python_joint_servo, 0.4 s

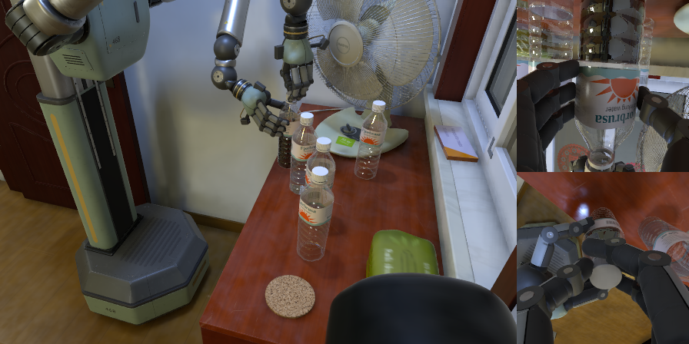R joints 126 -4 -138 68 -52 49 -150, 641 -29 1021, 4 0 -100, 71 -71 3, 19, tips 0 -17 143, 23 -8 139, 0 20 146, -23 17 146. L joints 107 8 -132 112 -28 -65 69, 625 -36 931, 89 -27 -37, 30 96 0, 49, tips 0 37 145, 23 -28 146, 0 -30 146, -23 -29 146. Torso joints 684. Camera 817 -966 1438, -23 78 -58, 96 29 0
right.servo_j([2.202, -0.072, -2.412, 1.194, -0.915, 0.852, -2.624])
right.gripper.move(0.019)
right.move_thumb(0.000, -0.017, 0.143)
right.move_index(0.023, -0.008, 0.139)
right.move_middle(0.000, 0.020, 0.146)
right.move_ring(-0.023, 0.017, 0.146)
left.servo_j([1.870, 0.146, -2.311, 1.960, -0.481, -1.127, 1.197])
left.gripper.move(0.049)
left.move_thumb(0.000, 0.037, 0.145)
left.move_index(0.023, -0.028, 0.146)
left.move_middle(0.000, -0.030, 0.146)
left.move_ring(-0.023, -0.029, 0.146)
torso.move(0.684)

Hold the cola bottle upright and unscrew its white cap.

right.servo_j([2.223, -0.080, -2.443, 1.204, -0.865, 0.882, -2.744])
right.gripper.move(0.004)
right.move_thumb(0.000, 0.008, 0.130)
right.move_middle(0.000, 0.000, 0.138)
right.move_ring(-0.023, -0.003, 0.138)
left.servo_j([1.868, 0.144, -2.321, 1.957, -0.471, -1.118, 1.196])
left.gripper.move(0.034)
left.move_thumb(0.000, 0.010, 0.138)
left.move_index(0.023, -0.014, 0.143)
left.move_middle(0.000, -0.015, 0.143)
left.move_ring(-0.023, -0.014, 0.143)
